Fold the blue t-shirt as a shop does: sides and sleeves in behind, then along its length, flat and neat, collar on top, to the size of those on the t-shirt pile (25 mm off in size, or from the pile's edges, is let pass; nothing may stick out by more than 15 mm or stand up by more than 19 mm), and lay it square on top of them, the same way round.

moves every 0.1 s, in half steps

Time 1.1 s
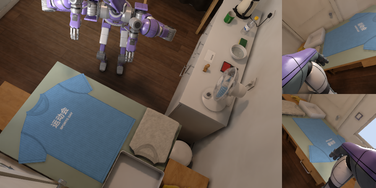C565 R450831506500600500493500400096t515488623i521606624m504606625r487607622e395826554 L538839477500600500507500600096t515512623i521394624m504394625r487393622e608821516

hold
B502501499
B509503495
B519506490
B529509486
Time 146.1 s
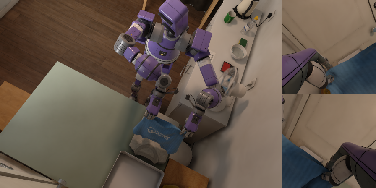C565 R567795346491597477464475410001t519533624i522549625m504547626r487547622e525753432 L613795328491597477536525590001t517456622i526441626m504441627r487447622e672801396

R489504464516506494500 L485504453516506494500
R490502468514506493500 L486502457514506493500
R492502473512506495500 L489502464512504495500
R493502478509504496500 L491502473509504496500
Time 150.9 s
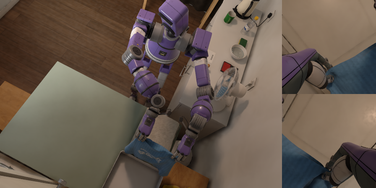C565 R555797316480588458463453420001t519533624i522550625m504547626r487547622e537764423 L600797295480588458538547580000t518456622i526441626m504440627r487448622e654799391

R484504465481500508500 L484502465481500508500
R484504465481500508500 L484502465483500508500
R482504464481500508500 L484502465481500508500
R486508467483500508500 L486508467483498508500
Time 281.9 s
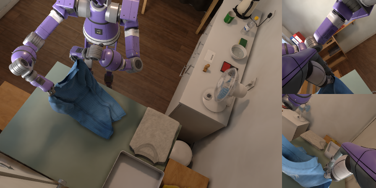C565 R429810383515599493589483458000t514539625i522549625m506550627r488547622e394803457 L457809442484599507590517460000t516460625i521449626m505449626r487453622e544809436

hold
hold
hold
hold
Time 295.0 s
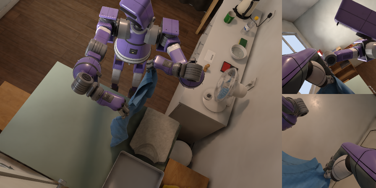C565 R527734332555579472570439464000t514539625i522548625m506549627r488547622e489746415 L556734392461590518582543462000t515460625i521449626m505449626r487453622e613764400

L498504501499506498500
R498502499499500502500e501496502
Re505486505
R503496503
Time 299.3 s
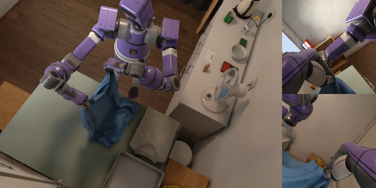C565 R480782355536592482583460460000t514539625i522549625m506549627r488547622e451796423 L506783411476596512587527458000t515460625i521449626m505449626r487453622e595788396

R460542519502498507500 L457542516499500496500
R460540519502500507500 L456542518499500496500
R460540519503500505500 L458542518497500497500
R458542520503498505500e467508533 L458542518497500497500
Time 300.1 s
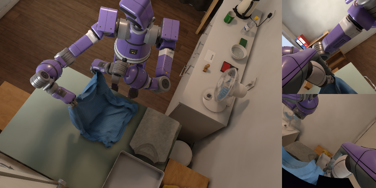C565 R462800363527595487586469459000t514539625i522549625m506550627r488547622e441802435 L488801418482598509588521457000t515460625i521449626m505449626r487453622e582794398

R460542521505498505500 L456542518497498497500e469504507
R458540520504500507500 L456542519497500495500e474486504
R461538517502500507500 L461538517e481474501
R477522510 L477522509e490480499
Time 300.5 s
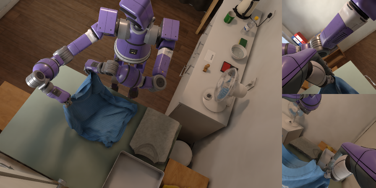C565 R453808368524597489588474459000t514539625i522549625m506550627r488547622e438804439 L479810422484598508588517457000t515460625i521449626m505449626r487453622e576792399

R493508504 L494508500500498500500
hold
hold
hold
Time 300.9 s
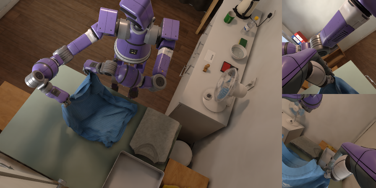C565 R452810368523597489588474459000t514539625i522549625m506550627r488547622e438805440 L478811422484598508589517458000t516460625i521449626m505449626r487453622e576791399

hold
hold
hold
hold
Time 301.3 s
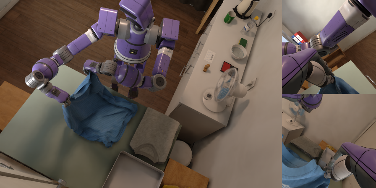C565 R452810368523597489588474459000t514539625i522549625m506550627r488547622e438805440 L478811422484598508589517458000t516460625i521449626m505449626r487453622e576791399

hold
hold
hold
hold
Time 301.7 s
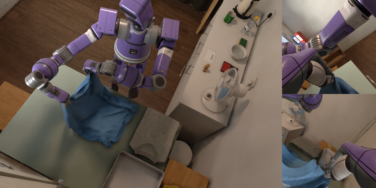C565 R452810368523597489588474459000t514539625i522549625m506550627r488547622e438805440 L478811422484598508589517458000t516460625i521449626m505449626r487453622e576791399

hold
hold
hold
hold
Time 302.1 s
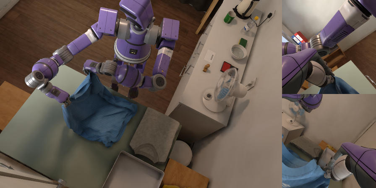C565 R452810368523597489588474459000t514539625i522549625m506550627r488547622e438805440 L478811422484598508589517458000t516460625i521449626m505449626r487453622e576791399

hold
hold
hold
hold
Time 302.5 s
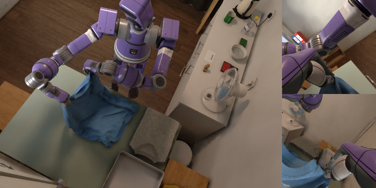C565 R452810368523597489588474459000t514539625i522549625m506550627r488547622e438805440 L478811422484598508589517458000t516460625i521449626m505449626r487453622e576791399

hold
hold
hold
hold
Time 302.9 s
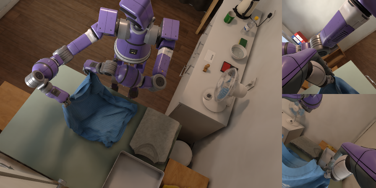C565 R452810368523597489588474459000t514539625i522549625m506550627r488547622e438805440 L478811422484598508589517458000t516460625i521449626m505449626r487453622e576791399

hold
hold
hold
hold
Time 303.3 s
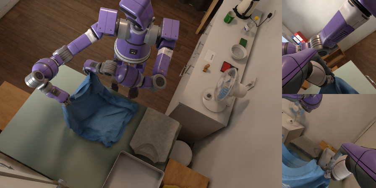C565 R452810368523597489588474459000t514539625i522549625m506550627r488547622e438805440 L478811422484598508589517458000t516460625i521449626m505449626r487453622e576791399

hold
hold
hold
hold
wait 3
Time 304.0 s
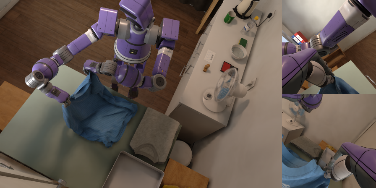C565 R452810368523597489588474459000t514539625i522549625m506550627r488547622e438805440 L478811422484598508589517458000t516460625i521449626m505449626r487453622e576791399

hold
hold
hold
hold
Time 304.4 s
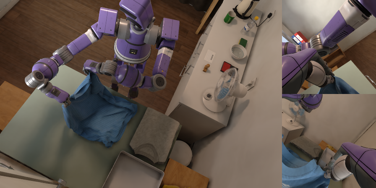C565 R452810368523597489588474459000t514539625i522549625m506550627r488547622e438805440 L478811422484598508589517458000t516460625i521449626m505449626r487453622e576791399

hold
hold
hold
hold
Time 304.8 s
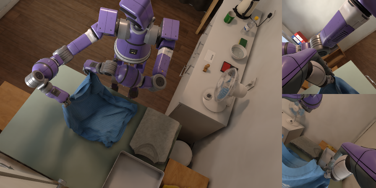C565 R452810368523597489588474459000t514539625i522549625m506550627r488547622e438805440 L478811422484598508589517458000t516460625i521449626m505449626r487453622e576791399

hold
hold
hold
hold
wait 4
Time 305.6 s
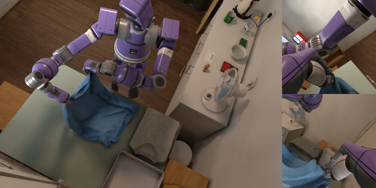C565 R452810368523597489588474459000t514539625i522549625m506550627r488547622e438805440 L478811422484598508589517458000t516460625i521449626m505449626r487453622e576791399

hold
hold
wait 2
R519480492499500498500 L520480495499496502500
R538462483497500495500 L538460487501494504500
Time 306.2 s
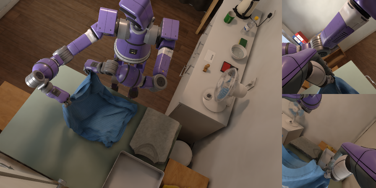C565 R454807367525596489587473460000t514539625i522549625m506550627r488547622e438804439 L480808421483598507589518459000t516460625i521449626m505449626r487453622e577791398

R549450480496500493500 L552448483502492507500
R547452479498500493500 L552452483502492507500
R544452481496500493500 L548452483502492507500
R542452480496500493500 L547452485503492505500
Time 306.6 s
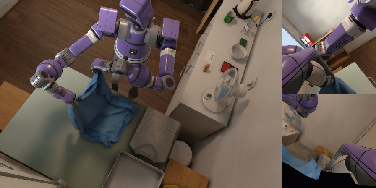C565 R464797363529595486586468460000t514539625i522549625m506550627r488547622e442802434 L491798418478597508590524465000t516460625i521449626m505449626r487453622e588789397

R544454481496500491500 L548452483503492505500
R547452479496500491500 L550450484500492506500
R547454479496502493500 L550450484500490506500
R544454481496502493500 L550452484503490505500
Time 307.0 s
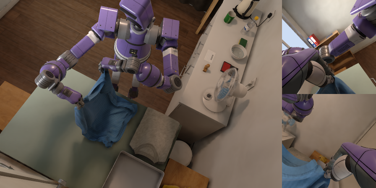C565 R474787358534592484584462461000t514539625i522549625m506550627r488547622e446798428 L501787414473596507592528471000t516460625i521449626m505449626r487453622e598786396

R542454480496500493500 L548452483503492505500
R542452480496500493500 L548452483502492507500
R545452479496500493500 L548452483502492507500e546482506
R546454481496500491500 L550454484503492505500
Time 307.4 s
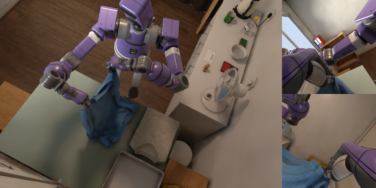C565 R484777354539590481582456462000t514539625i522549625m506549627r488547622e451794423 L511777411468594507592533477000t516460625i521449626m505449626r487453622e607783397

R544454481496500491500 L548452483501492504500
R544452481496502493500 L548452483502492507500
R544452481496502493500 L547452485502492507500
R544454481496500493500 L548452483502492507500
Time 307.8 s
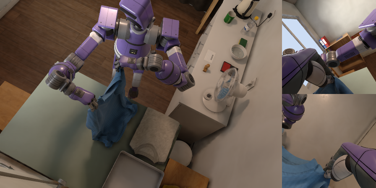C565 R493767350544587479578451462000t514539625i522548625m506549627r488547622e456789418 L521767408463593506591537483000t516460625i521449626m505449626r487453622e615780399

R544454481496500493500 L548452483500492506500
R544454481496500493500 L548452483501490504500
R544454481496502493500 L547452485503490505500
R544452481496502493500 L547450485502492507500
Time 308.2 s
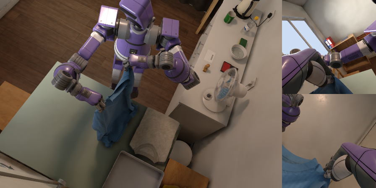C565 R503757345549584476576446464000t514539625i522548625m506549627r488547622e462782414 L531757404459591504590541490000t516460625i521449626m505449626r487453622e622777401

R542450482496500493500 L545450485500490506500
R535450484496500493500 L540450488501490504500
R533450486496500493500 L536448489501488504500
R535448486496500493500 L535446491501488504500
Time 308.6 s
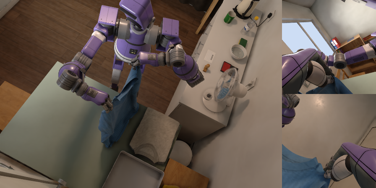C565 R511746342553581474573441465000t514539625i522548625m506549627r488547622e469774412 L539746401455589501589545497000t516460625i521449626m505449626r487453622e627773404

R534448488496500493500 L538448489499488504500e523470516
R535448486496500493500 L538448489499488504500
R535448486496500493500 L538448489501488504500
R535450486498502493500 L536450489500490506500
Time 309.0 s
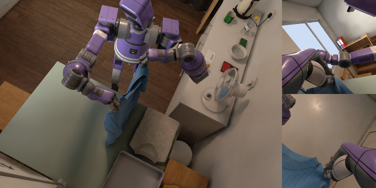C565 R518735339557577473570437467000t514539625i522548625m506549627r488547622e475764411 L547735399452588498588548504000t516460625i521449626m505449626r487453622e631767407

R535448486498502493500 L536448489500488506500
R533452486496500493500 L535452491499488504500
R521468491 L524468496
L509488498
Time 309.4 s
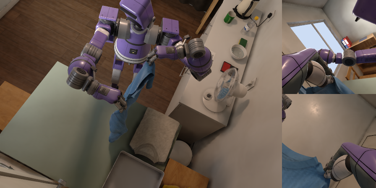C565 R524727337560575471568434468000t514539625i522548625m506549627r488547622e482753413 L553727397450587494586550509000t516460625i521449626m505449626r487453622e632762409

hold
R496500499
hold
hold
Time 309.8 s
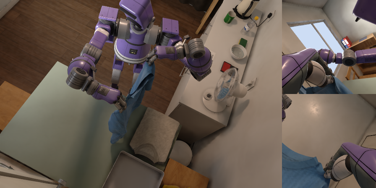C565 R524727337560575471567433468000t514539625i522548625m506549627r488547622e482753413 L553727397450587494586550509000t516460625i521449626m505449626r487453622e632762409

hold
hold
hold
hold
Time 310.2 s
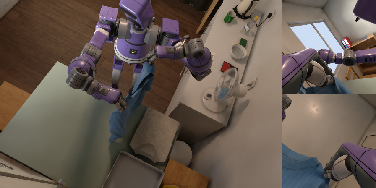C565 R524727337560575471567433468000t514539625i522548625m506549627r488547622e482753413 L553727397450587494586550509000t516460625i521449626m505449626r487453622e632762409

hold
hold
hold
hold
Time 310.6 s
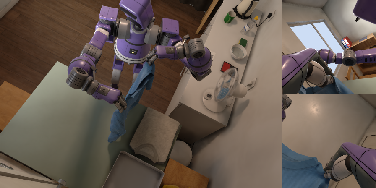C565 R524727337560575471567433468000t514539625i522548625m506549627r488547622e482753413 L553727397450587494586550509000t516460625i521449626m505449626r487453622e632762409

hold
hold
hold
hold
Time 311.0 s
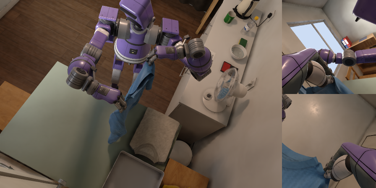C565 R524727337560575471567433468000t514539625i522548625m506549627r488547622e482753413 L553727397450587494586550509000t516460625i521449626m505449626r487453622e632762409

hold
hold
hold
hold
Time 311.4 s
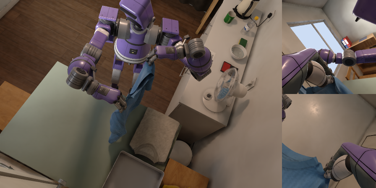C565 R524727337560575471567433468000t514539625i522548625m506549627r488547622e482753413 L553727397450587494586550509000t516460625i521449626m505449626r487453622e632762409

hold
hold
hold
hold
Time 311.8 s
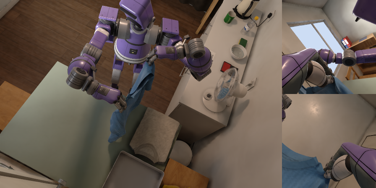C565 R524727337560575471567433468000t514539625i522548625m506549627r488547622e482753413 L553727397450587494586550509000t516460625i521449626m505449626r487453622e632762409

hold
hold
hold
hold
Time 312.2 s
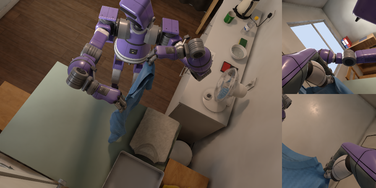C565 R524727337560575471567433468000t514539625i522548625m506549627r488547622e482753413 L553727397450587494586550509000t516460625i521449626m505449626r487453622e632762409

hold
hold
hold
hold
hold
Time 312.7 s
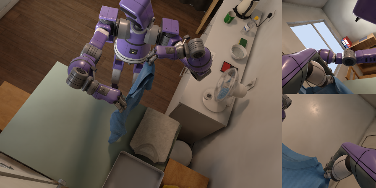C565 R524727337560575471567433468000t514539625i522548625m506549627r488547622e482753413 L553727397450587494586550509000t516460625i521449626m505449626r487453622e632762409

hold
hold
hold
hold
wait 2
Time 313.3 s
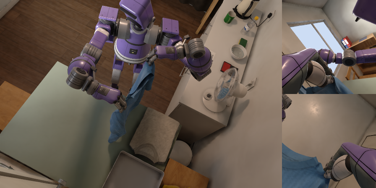C565 R524727337560575471567433468000t514539625i522548625m506549627r488547622e482753413 L553727397450587494586550509000t516460625i521449626m505449626r487453622e632762409

hold
hold
hold
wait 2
B501502500
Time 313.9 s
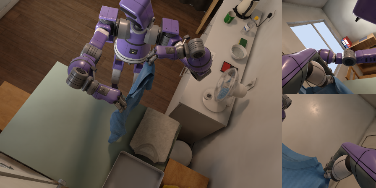C565 R524727337560575471567433468000t514539625i522548625m506549627r488547622e482753413 L553727397450587494586550509000t516460625i521449626m505449626r487453622e632762409

B503507500
B505514500
B507520500
L507500498501500502500 B509525500
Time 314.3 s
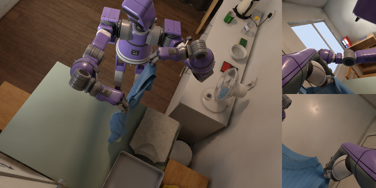C565 R528727335560575471567433468000t514539625i522548625m506549627r488547622e487753410 L557727395451587494586550509000t516460625i521449626m505449626r487453622e637762406

L504500499 B511530500
B513534500
B514536500
B514536500
